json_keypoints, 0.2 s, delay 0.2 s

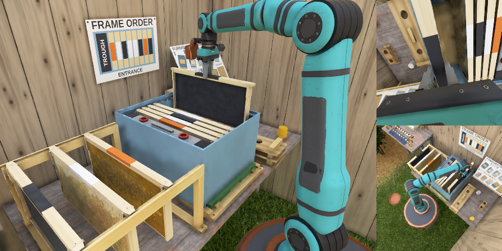R 637 -338 436, 1 0 -100, 14 99 0, 27. Base. Camera 95 644 716, 50 -75 -44, -83 -55 -1
{"arm": {"points": [635.9, -338.2, 556.1, 633.4, -361.0, 436.1, 640.0, -314.7, 436.2]}, "base": [0.0, 0.0, 0.000]}

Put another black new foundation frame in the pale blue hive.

{"arm": {"points": [635.4, -338.5, 450.1, 633.3, -356.7, 330.2, 638.2, -321.3, 330.0]}}
